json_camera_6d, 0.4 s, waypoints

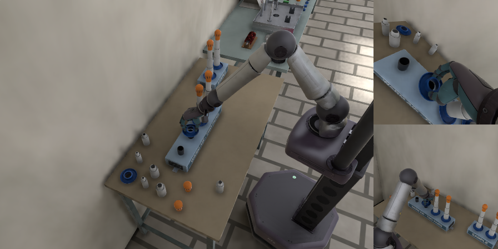R 19 20 1307, 3 68 73, -97 -15 18, 34, tips 15 21 124, 24 71 125, 7 70 125, -10 42 56, -22 41 51. Base. Camera 1884, -6 -64 -77
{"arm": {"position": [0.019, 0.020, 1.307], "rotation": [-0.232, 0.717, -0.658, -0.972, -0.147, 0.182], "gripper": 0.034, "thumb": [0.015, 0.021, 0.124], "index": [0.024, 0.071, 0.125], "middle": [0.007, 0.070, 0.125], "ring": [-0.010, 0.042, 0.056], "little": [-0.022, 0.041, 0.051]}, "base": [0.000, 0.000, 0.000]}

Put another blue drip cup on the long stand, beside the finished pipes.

{"arm": {"position": [0.020, 0.028, 1.315], "rotation": [-0.231, 0.714, -0.661, -0.972, -0.147, 0.181], "gripper": 0.019, "thumb": [0.020, 0.066, 0.105], "index": [0.021, 0.046, 0.117], "middle": [0.006, 0.049, 0.116], "ring": [-0.011, 0.043, 0.056], "little": [-0.021, 0.041, 0.052]}, "base": [0.000, 0.000, 0.000]}
